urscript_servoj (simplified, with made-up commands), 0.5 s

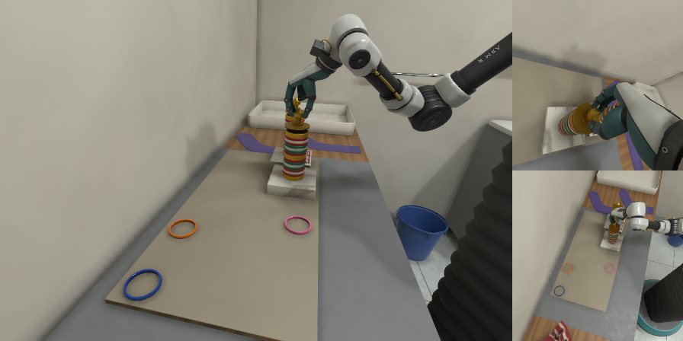R joints 17 31 109 1 -103 53, 453 -449 253, 0 0 -100, 57 -82 0, 24, tips 14 27 124, 24 66 125, 6 65 125, -10 42 57, -22 41 52. Torso joints 447. Base. Camera 733 240 438, -20 -87 -45, -98 21 2
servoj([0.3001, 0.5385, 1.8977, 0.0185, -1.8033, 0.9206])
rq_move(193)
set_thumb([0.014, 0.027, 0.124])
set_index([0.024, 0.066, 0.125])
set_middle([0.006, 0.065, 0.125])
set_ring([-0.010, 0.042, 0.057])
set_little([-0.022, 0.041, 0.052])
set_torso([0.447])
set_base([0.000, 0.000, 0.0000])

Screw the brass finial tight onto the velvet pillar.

servoj([0.0779, 0.9265, 2.0032, 0.5724, -1.4005, 0.6890])
rq_move(164)
set_thumb([0.015, 0.022, 0.124])
set_index([0.023, 0.072, 0.125])
set_middle([0.006, 0.071, 0.125])
set_ring([-0.010, 0.041, 0.058])
set_little([-0.022, 0.041, 0.053])
set_base([0.000, 0.000, 0.0003])
